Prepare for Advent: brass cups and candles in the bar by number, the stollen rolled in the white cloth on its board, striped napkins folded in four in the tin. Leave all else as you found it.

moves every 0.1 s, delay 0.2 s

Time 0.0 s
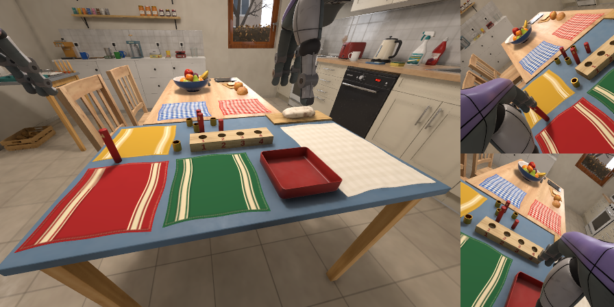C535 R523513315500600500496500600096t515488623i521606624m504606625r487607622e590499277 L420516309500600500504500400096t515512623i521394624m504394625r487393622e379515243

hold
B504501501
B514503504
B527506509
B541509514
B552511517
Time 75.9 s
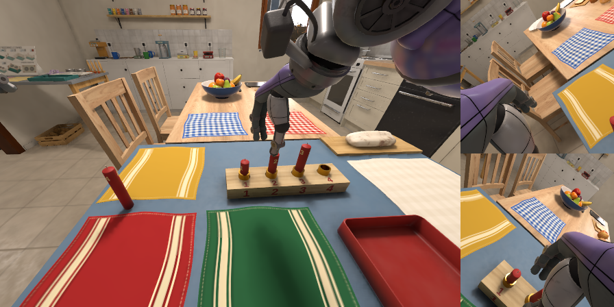C535 R513538316500600500471500596041t514519625i524575626m507575626r490541565e591507283 L407513305500600500505500400096t515512623i521394624m504394625r487393622e378517236

R453499497500493500500 L492499498
R452499498501493501500 L492499498
R453499498501494501500 L492498497
R452499498500494501500 L492498497
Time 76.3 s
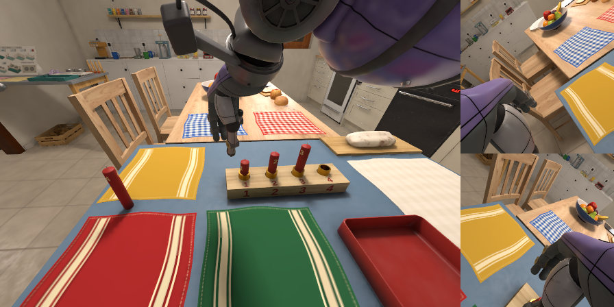C535 R493537315501600500461501592041t514519625i524575626m507575626r490541565e575504291 L404513304500600500505500400096t515512623i521394624m504394625r487393622e378518235

R452499498500493500500 L491499498
R452498498500493500500 L492499498
R452498498501493500500e458494502 L492499498
R453498498501493501500 L492498497
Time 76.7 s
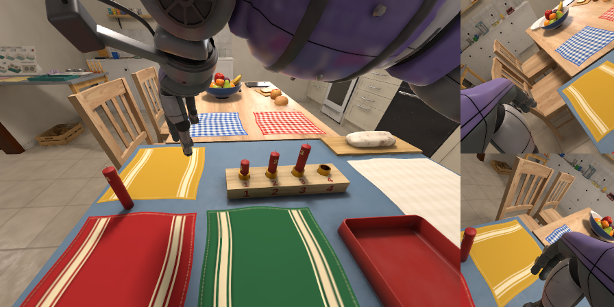C535 R473537314501600500453501588041t514519625i524575626m507575626r490541565e557503294 L400512303500600500505500400096t515512623i521394624m504394625r487393622e378518234

R452499497500493501500 L491498497
R452499497500493501500 L491499498
R453501498500493500500e460492491 L492499498
R460509498501494500500e467494491 L493499498
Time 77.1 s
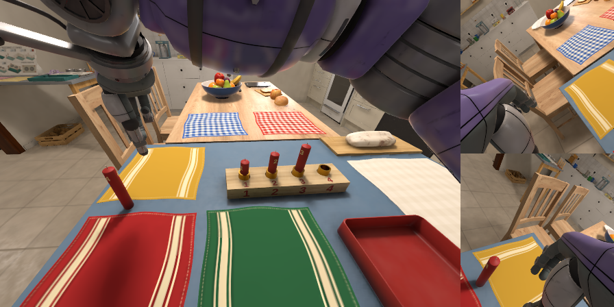C535 R454536313500600499445501583041t514519625i524575626m507575626r490541565e540502294 L397511302500600500505500400096t515512623i521394624m504394625r487393622e377519233

R470517499501496501500 L493498498
R483524500 L494499499
R493525501 L495499499
R499520499 L497499499
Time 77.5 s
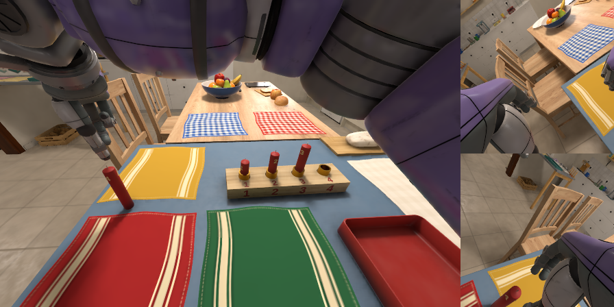C535 R438541312500600500438500579041t514519625i524575626m507575626r490541565e529502292 L394511301500600500505500400096t515512623i521394624m504394625r487393622e377519232

R501515499 L498499499
R501514500
R500514501
R500512500
